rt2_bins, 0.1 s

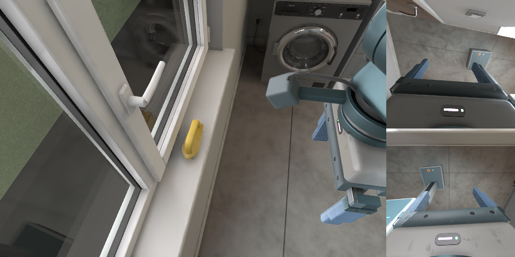R 291 -407 1471, 0 0 -100, 0 -100 0, 110. L 527 709 1467, 0 0 -100, 0 -100 0, 110. Camera 416 -251 1788, 18 -53 -83, -98 -18 -10

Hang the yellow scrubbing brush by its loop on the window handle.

0 128 128 124 128 128 128 0 128 128 123 128 128 128 0
